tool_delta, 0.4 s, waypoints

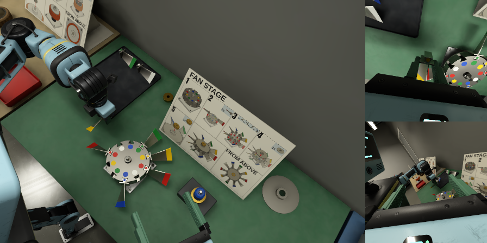R 9 562 82, -44 7 90, 86 31 40, 110. L -205 840 427, 0 100 0, 74 0 -67, 31. Base. Camera 1828, 8 89 45, 100 -9 0

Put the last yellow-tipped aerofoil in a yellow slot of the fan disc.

R500500500 L415587502500500555469 B500500500
